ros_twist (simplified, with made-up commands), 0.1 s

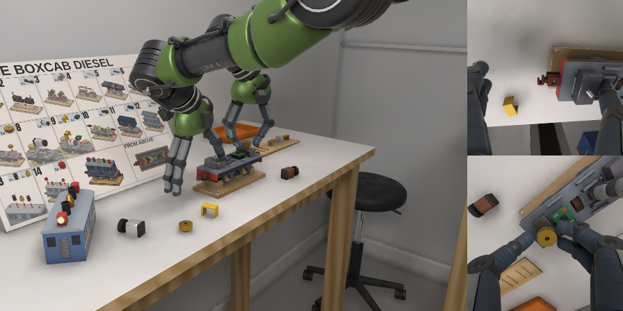R 552 -51 89, 4 4 -100, 56 83 5, 27, tips 0 -23 145, 12 22 147, -12 22 147. L 558 105 56, 0 -14 -99, -3 -99 14, 126, tips 0 75 146, 12 -74 147, -12 -74 147. Base. Camera 26 689 351, 58 -76 -31, -79 -61 2

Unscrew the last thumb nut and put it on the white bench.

right_twist: {linear: {x: 0.002, y: 0.013, z: -0.001}, angular: {x: 0.02, y: 0.02, z: -2.27}}
right_gripper: {position: 0.029}
right_thumb: {thumb_x: 0.000, thumb_y: 0.000, thumb_z: 0.000}
right_index: {index_x: 0.000, index_y: 0.000, index_z: 0.000}
right_middle: {middle_x: 0.000, middle_y: 0.000, middle_z: 0.000}
left_twist: {linear: {x: 0.000, y: 0.000, z: 0.000}, angular: {x: 0.00, y: 0.00, z: 0.00}}
left_gripper: {position: 0.118}
left_thumb: {thumb_x: 0.000, thumb_y: 0.000, thumb_z: 0.000}
left_index: {index_x: 0.000, index_y: 0.000, index_z: 0.000}
left_middle: {middle_x: 0.000, middle_y: 0.000, middle_z: 0.000}
cmd_vel: {linear: {x: 0.000, y: 0.000}, angular: {z: 0.00}}
